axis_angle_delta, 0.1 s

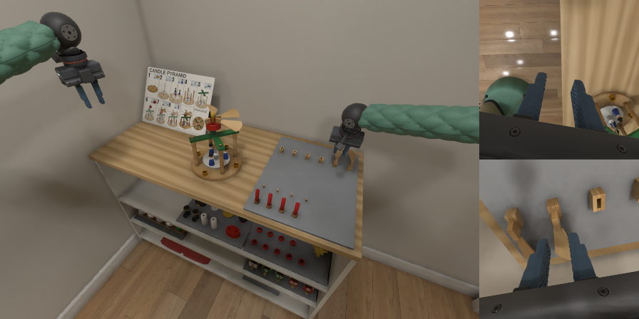R 925 -255 85, 31 -7 -95, 23 97 0, 24. L 716 630 320, 0 0 -100, 88 -47 0, 31. Base. Head 11 40. Camera 148 20 642, 75 15 -65, 19 -98 0

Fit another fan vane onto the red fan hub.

right position: 0.0 0.0 -0.3; rotation: 0.42 -0.48 -0.77 0.1
left position: -0.1 0.0 0.1
